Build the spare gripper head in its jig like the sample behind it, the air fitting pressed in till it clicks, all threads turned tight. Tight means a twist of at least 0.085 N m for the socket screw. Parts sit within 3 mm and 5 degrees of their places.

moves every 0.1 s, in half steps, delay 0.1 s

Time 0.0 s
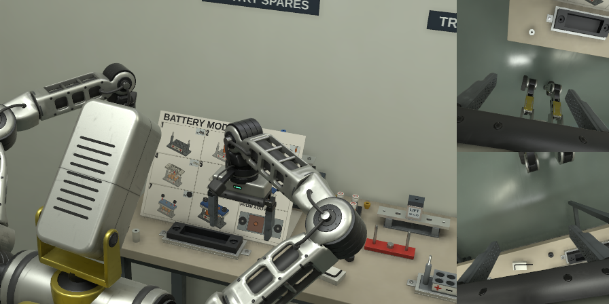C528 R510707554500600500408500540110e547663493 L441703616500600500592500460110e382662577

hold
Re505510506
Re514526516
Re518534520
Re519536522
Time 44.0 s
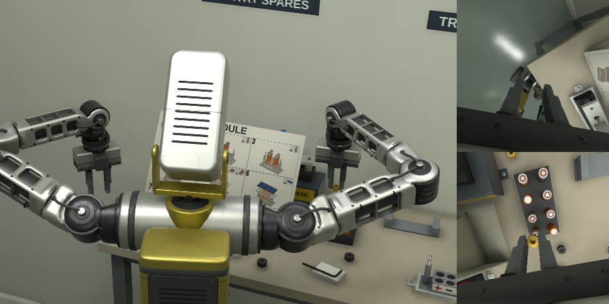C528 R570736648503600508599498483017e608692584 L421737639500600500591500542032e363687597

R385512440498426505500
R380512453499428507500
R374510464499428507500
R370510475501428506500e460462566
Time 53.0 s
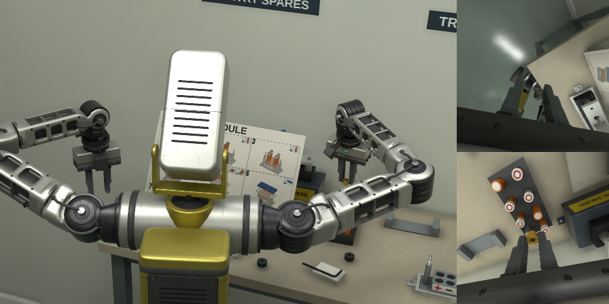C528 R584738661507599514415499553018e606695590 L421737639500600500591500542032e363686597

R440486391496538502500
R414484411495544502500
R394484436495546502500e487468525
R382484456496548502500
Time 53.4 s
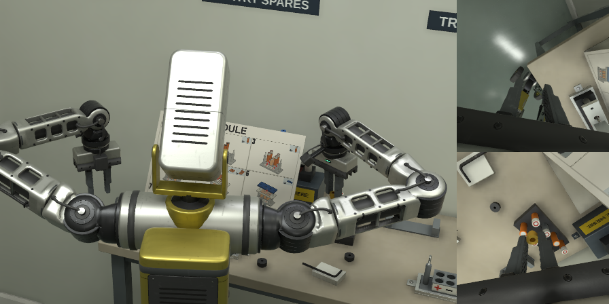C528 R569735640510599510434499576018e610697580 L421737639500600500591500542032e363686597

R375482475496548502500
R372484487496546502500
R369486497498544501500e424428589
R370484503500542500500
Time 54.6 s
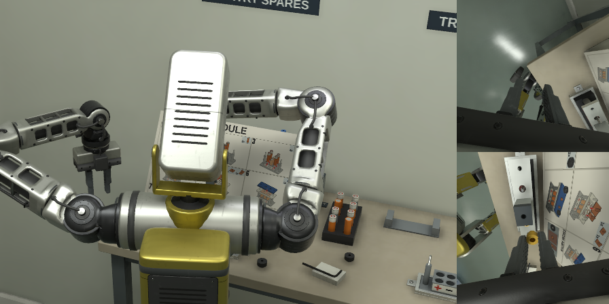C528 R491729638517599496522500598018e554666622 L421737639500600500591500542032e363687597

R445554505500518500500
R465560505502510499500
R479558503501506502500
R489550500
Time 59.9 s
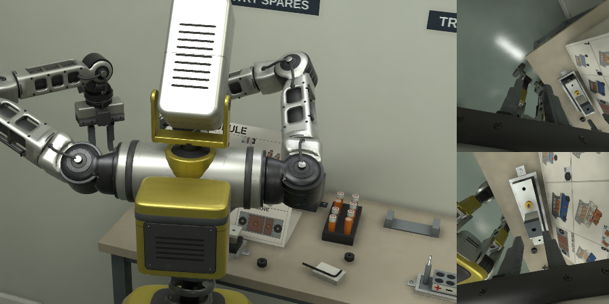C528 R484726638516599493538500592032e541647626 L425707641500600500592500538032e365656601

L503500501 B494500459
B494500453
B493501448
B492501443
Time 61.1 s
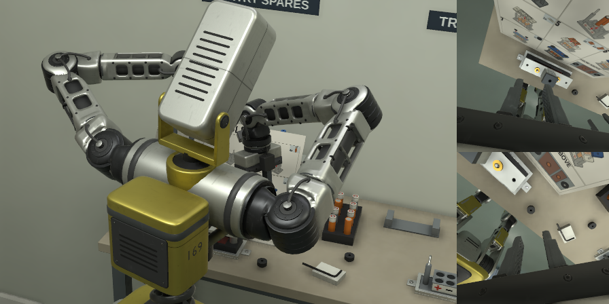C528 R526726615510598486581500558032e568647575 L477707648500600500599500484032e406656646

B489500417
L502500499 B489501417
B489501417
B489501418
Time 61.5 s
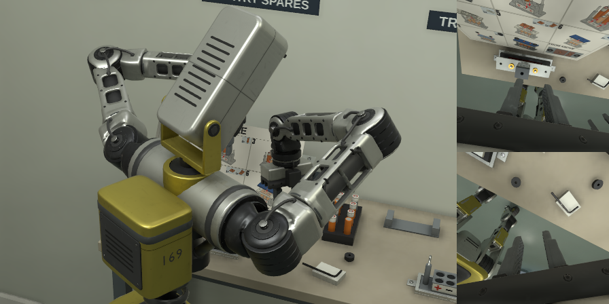C528 R540726597506598484593500536032e570647547 L501707641500600500591500459032e431656657

B490501420
B490501422
B490501423
B490501426
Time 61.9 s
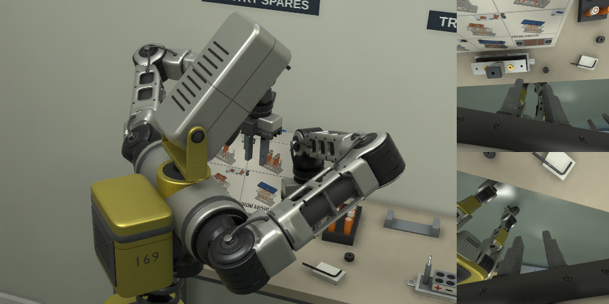C528 R548726577502598483599500511032e566647521 L522707629500600500579500438032e458656662

B490500430
B491500433
B492501437
B492501442
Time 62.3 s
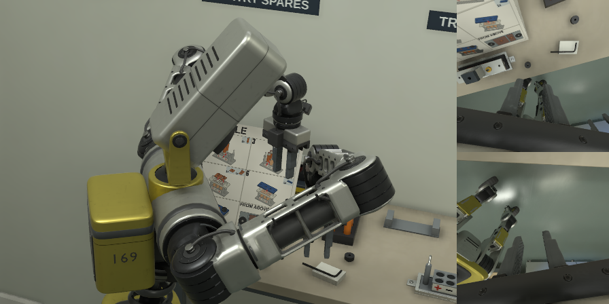C528 R551726557498598483599500489032e556647499 L538707614500600500563500422032e482656660

L499500503 B493500447
R498498501 B494500452
B494500458
B495500464
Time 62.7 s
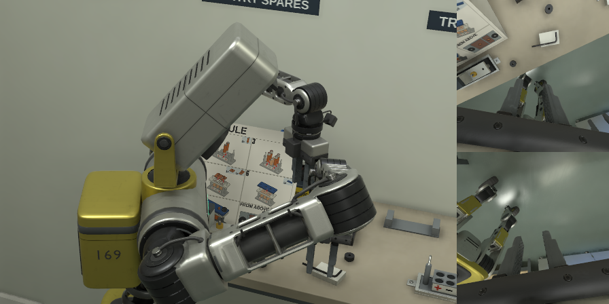C528 R551725543495598483596500473032e546647484 L547707601500600500549500413032e500656656

B496500470
B497500476
L501500502 B498500482
R501500502 L499500503 B499500489
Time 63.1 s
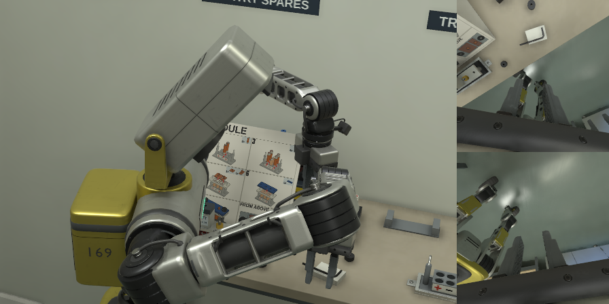C528 R550725534493598484593500464032e539647477 L551707593500600500541500409032e510656652

B499500495
B496500496
B491500492
B484500486
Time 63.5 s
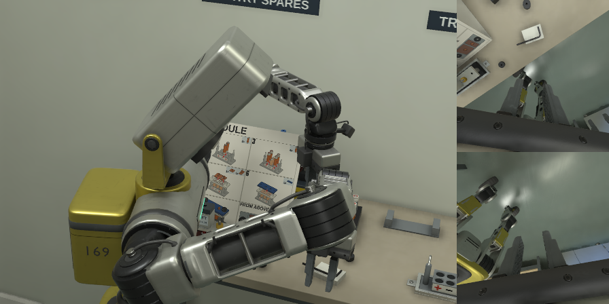C528 R549725533493598484592500461032e537647475 L552707591500600500538500408032e511656651

B476501479
B469501473
B464501467
R497500499 L499498498 B458501462
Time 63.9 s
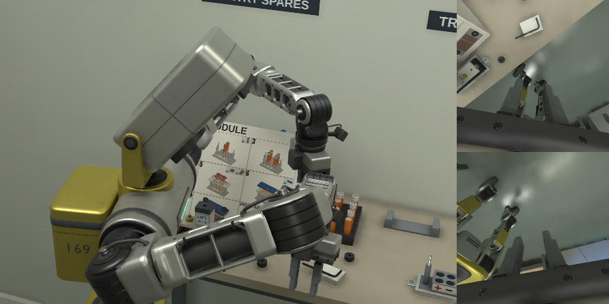C528 R539725528492598484590500456032e523647472 L545707587500600500533500405032e509656649

B452502457
B447503453
L498500501 B443503449
B440503445
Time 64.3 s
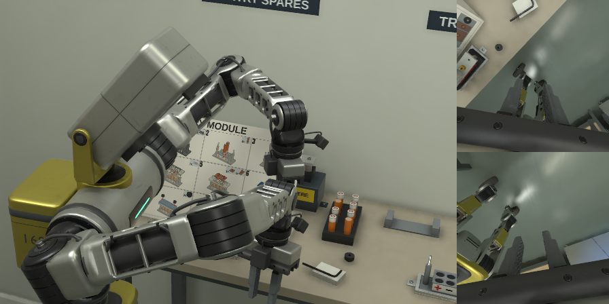C528 R517726521490598486583500444032e494647467 L531706578500600500520500402032e503656645

B436503442
B433504440
B431504438
B430504436
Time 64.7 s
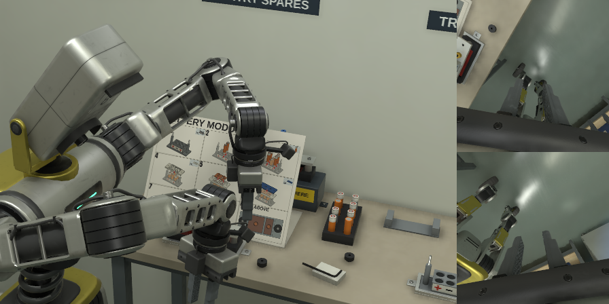C528 R486726516488598488572500431032e454647467 L510707570500600500502500400032e494656640

B430504436
B430504436
R500500500 B430504437
B432504439
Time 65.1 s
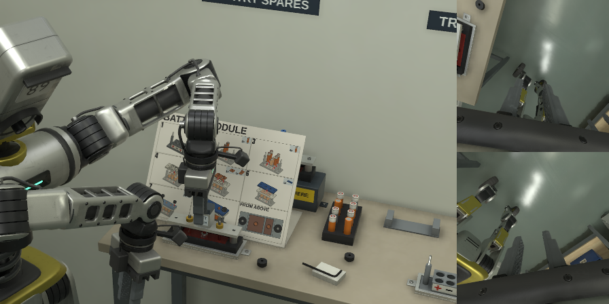C528 R451725517486598490557500418032e410647476 L485706565500600500483500402032e484656637

B434504441
B437504443
B440503446
B445502450
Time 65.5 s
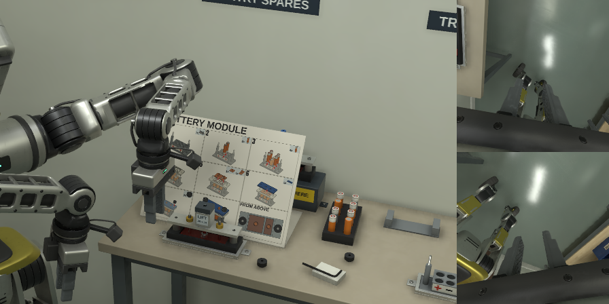C528 R419725525484598493541500409032e371647491 L462706566500600500465500406032e473656637

B450502454
B455502459
R503500501 B460501464
R503500501 B466501470
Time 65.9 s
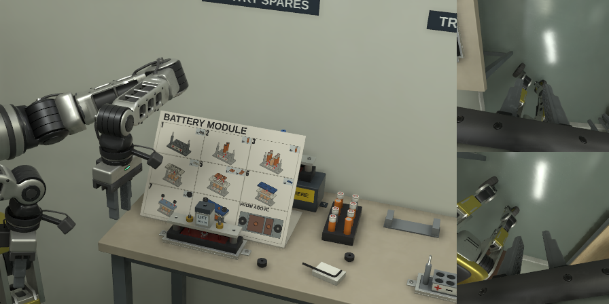C528 R396725535483598495527500404032e343647508 L444706569500600500452500412032e465656637

B472501475
B479500481
L503502501 B486500487
B493500494
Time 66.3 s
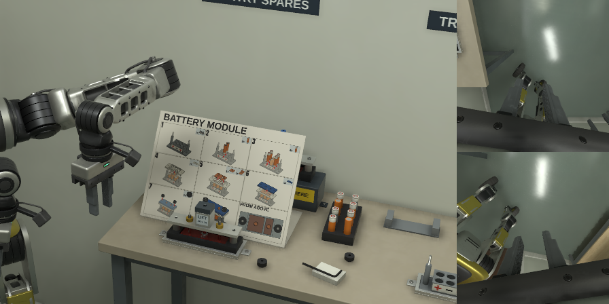C528 R383725542483598497519500402032e328647521 L433706572500600500444500417032e460656639

B499500502
L502500499 B502500511
R502500499 B504500521
B505500531
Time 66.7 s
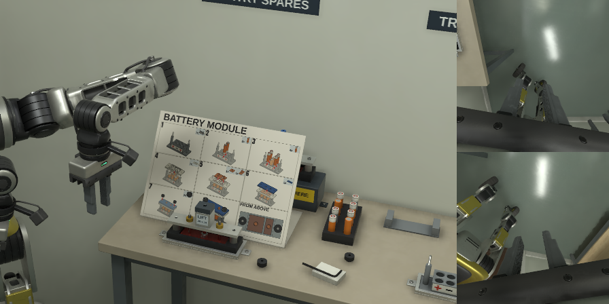C528 R383726543483598497520500402032e329647521 L433707574500600500445500416032e460656640

R501500502500498500500 L501500502 B506500541
B507500550
R501500502 L501500502 B509500557
B510501564
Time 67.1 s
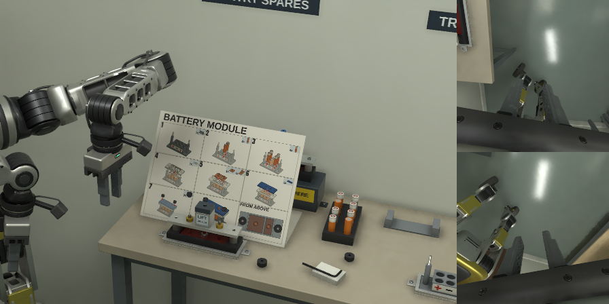C528 R393725547483598495532500405032e342647518 L439707584500600500456500410032e458656653

B511501570
B511501574
B511501576
R500500500 B512501577
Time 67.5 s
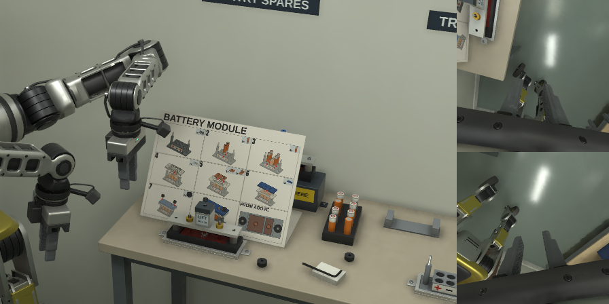C528 R409725557485598491552500414032e365647518 L447707603500600500476500403032e450656675

B512501578
B512501576
B511501573
B510500569
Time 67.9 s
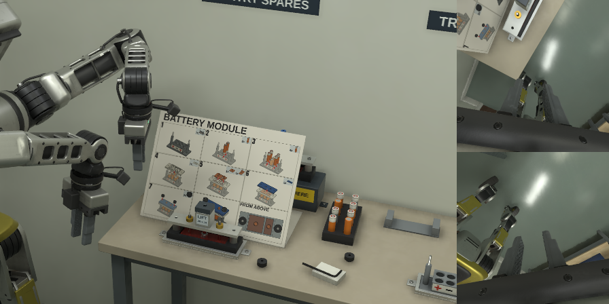C528 R424726572487598488570500429032e391647524 L450707625500600500499500400032e436656696

B510500563
B509500556
B507501548
B506501540
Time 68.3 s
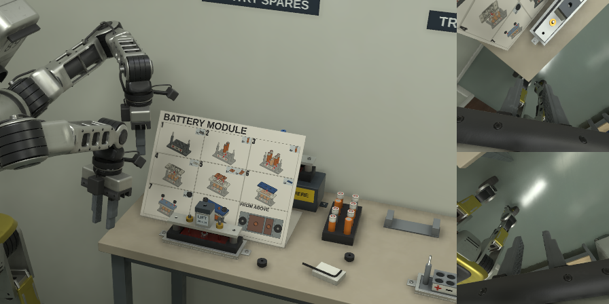C528 R433725587490598486583500444032e410647533 L448707644500600500519500402032e420656711

B505500530
B503500520
L501500497 B501500509
R499500498 L499500498
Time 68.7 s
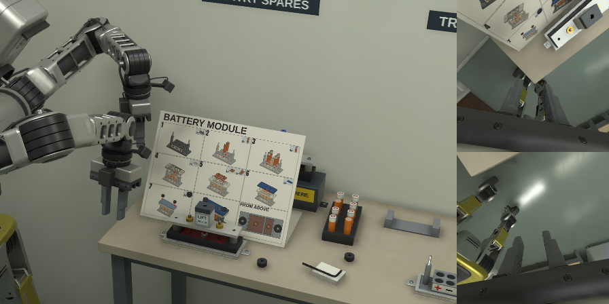C528 R437726595491598485588500453032e419647539 L446707653500600500528500404032e412656717

hold
hold
hold
L507482516500488500500
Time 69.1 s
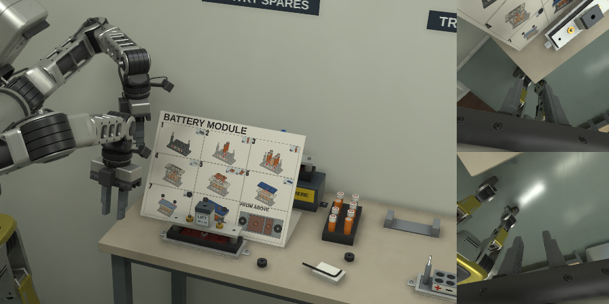C528 R437726595492598485588500453032e419647539 L446707653500600500529500404032e412656717

L518466536500472500500
L531464565500452500500
L542472589500436500497
L547480600500428500500
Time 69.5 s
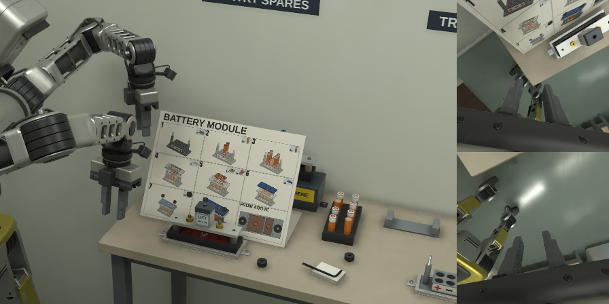C528 R437726595492598485588500453032e419647539 L450701661500600500548500412032e408658719

L550484602502424499500
L551488604502422499500e483506510
L551494604502424499500e490506507
L551500604502426499500e499508503
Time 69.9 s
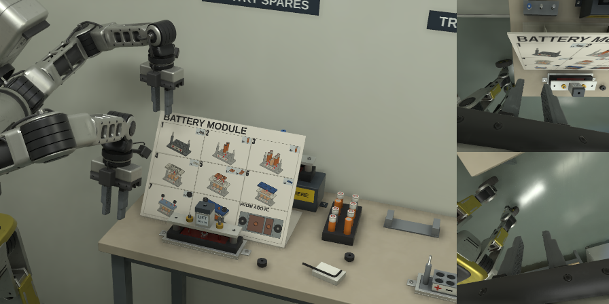C528 R437726595492598485588500453032e419647539 L460697684500600499588500452029e403662723

L551508604502430499500e504502498
L551524600502438499500e509500496
L550542592502446499500
L542570573502450499500
